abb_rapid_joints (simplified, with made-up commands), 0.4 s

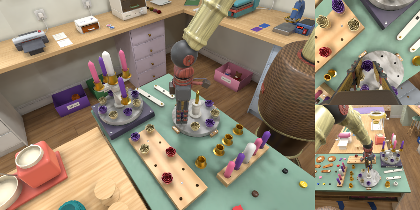R joints -31 31 29 85 0 34 17, 552 311 79, 1 0 -100, 24 -97 0, 34. Torso joints 276. Camera 468 812 639, 25 -67 -70, -96 -28 -7
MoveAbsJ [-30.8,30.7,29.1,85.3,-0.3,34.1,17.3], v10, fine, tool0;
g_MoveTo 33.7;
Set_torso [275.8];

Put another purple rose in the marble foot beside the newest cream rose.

MoveAbsJ [-30.8,30.9,29.3,85.3,-0.2,33.8,17.4], v10, fine, tool0;
g_MoveTo 28.1;
